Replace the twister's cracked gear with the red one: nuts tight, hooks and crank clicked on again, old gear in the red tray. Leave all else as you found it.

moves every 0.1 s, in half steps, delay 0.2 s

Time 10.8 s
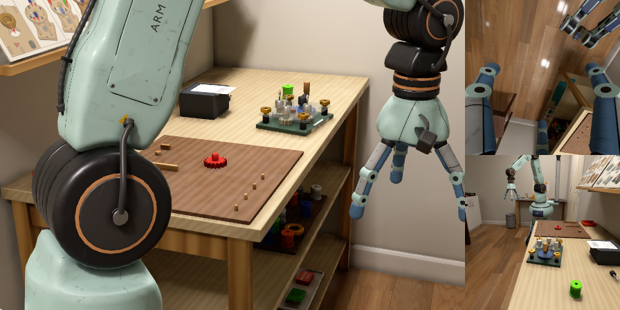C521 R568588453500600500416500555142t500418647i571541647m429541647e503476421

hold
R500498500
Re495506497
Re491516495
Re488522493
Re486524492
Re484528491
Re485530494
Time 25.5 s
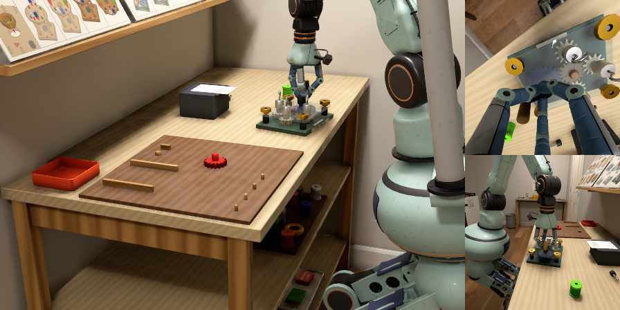C521 R552615682500600500401500485009t500491644i509493638m487510646e576497620

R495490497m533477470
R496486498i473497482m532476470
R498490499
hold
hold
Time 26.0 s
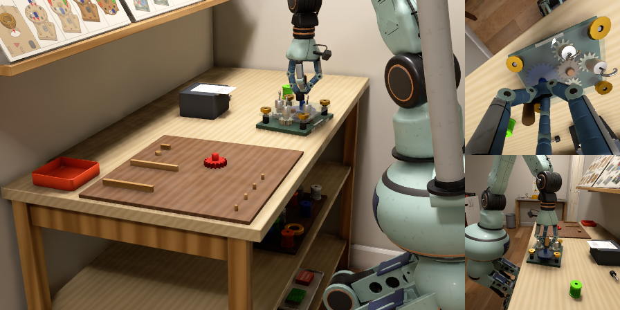C521 R551612682500600500401500485009t500491643i509493639m489512646e577496618

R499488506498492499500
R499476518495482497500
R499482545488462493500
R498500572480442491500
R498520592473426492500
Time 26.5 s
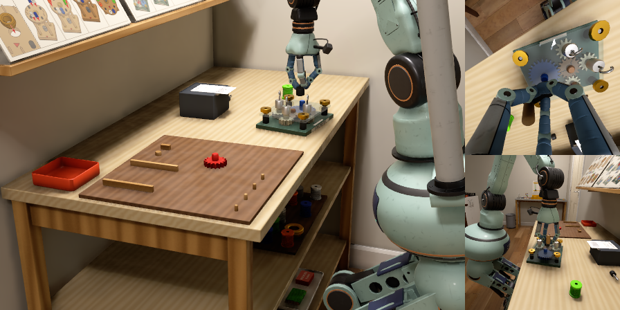C521 R552608685502600497403501475009t500491643i509493639m489512646e577496619

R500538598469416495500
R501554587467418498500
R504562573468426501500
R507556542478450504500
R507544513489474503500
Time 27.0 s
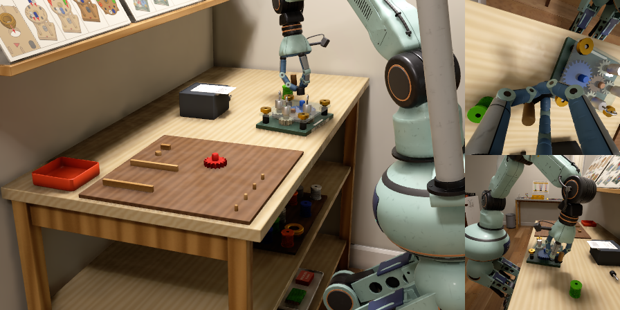C521 R552617708516596476444489418009t500492643i509493639m489513646e570518646

R505530498497490501500
R503520495
R502512496
hold
hold
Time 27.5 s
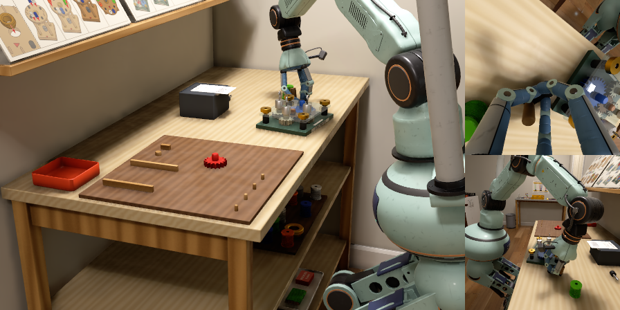C521 R554626710520594471459481411009t500492643i509493639m489513646e568530655

hold
Rt500512493i486497492m518486488
Rt500499500i499500500m501500500
R500500500500498500500t500498500i502501500m498501500
R499496502t500497500i503502500m496501500
R496480507t500491501i508508503m491502500
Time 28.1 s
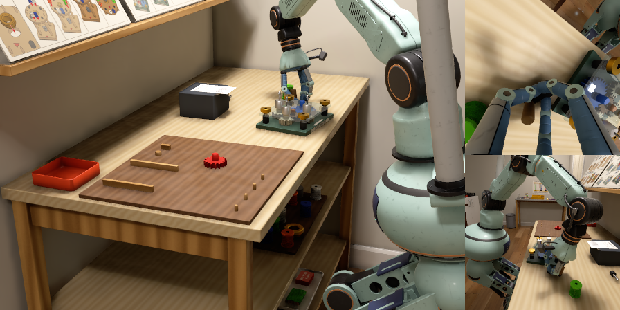C521 R554626710520594471459481411012t500489644i511492639m489514646e568530655

R493462508t500489501i509511505m489502500
R492452489504506502500t500490502i508514506m492500501
R493446467510512503500t500494501i505512504m496498500
R500446429518520505500t500496501i503509502m499498500
R502446399523526508500i502505501
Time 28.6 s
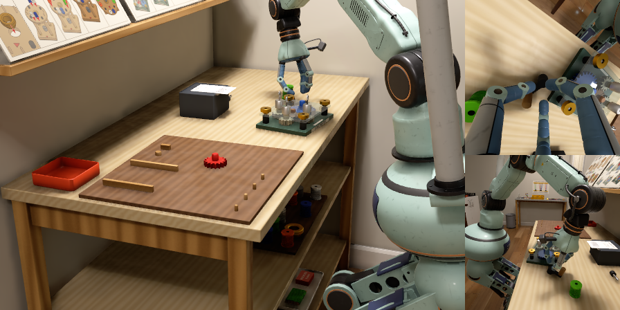C521 R552618710518595473458483411031t500477646i520505645m478515646e569526653

R506452380525530509500i501503501
R507460377523532508500
R508470379521530511500
R507480386518528512500
R506492413512520507500
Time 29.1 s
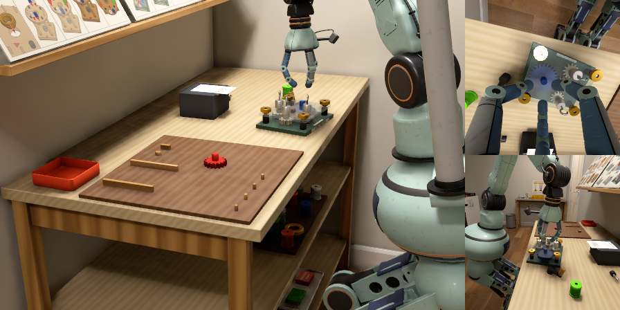C521 R553605681506599492436498423036t500474646i522513646m477514646e575498622

R504504443505510503500
R501506473501504503500
hold
hold
hold
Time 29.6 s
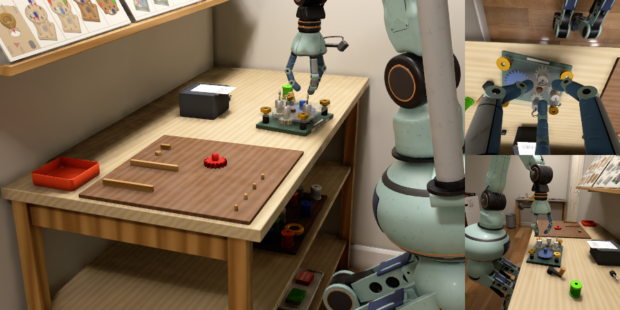C521 R553604664500600501427500432036t500474646i522513647m477514646e583489601

R500522500
R500542500
R499544502
R500540500
R501536498500500500500
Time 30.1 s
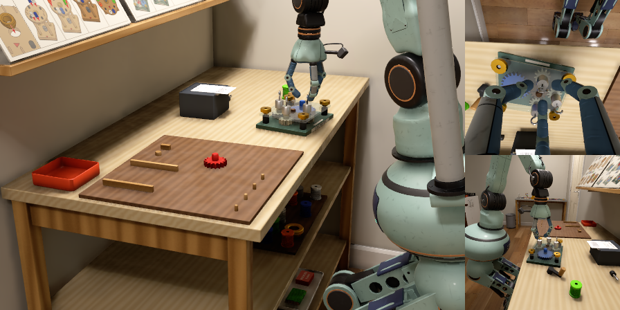C521 R553610664500600500427500432036t500474646i522513646m477514646e582490604

R500530500
R500518500
hold
hold
hold
